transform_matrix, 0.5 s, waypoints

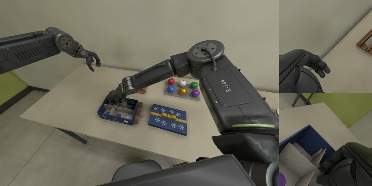R 482 75 58, 7 5 -100, 38 92 7, 0, tips 13 33 105, 20 44 106, 5 44 105, -9 35 48, -18 34 44. L 638 151 222, 0 -1 -100, -89 46 0, 38, tips 13 -14 104, 20 -64 105, 5 -64 105, -8 -34 56, -18 -33 50. Base. Camera 132 -13 527, 65 -12 -75, -18 -98 0
right matrix: -0.921 0.383 0.068 0.482 0.387 0.921 0.049 0.075 -0.044 0.071 -0.997 0.058; gripper: 0.000; thumb: 0.013 0.033 0.105; index: 0.020 0.044 0.106; middle: 0.005 0.044 0.105; ring: -0.009 0.035 0.048; little: -0.018 0.034 0.044
left matrix: -0.461 -0.887 0.001 0.638 -0.887 0.461 -0.005 0.151 0.004 -0.004 -1.000 0.222; gripper: 0.038; thumb: 0.013 -0.014 0.104; index: 0.020 -0.064 0.105; middle: 0.005 -0.064 0.105; ring: -0.008 -0.034 0.056; little: -0.018 -0.033 0.050
base: 0.000 0.000 0.000

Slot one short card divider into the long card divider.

right matrix: -0.921 0.383 0.073 0.482 0.387 0.921 0.047 0.075 -0.050 0.071 -0.996 0.056; thumb: 0.013 0.035 0.104; index: 0.020 0.042 0.105; middle: 0.005 0.042 0.105
left matrix: -0.461 -0.887 0.002 0.638 -0.887 0.461 -0.004 0.151 0.003 -0.003 -1.000 0.222; little: -0.017 -0.033 0.050
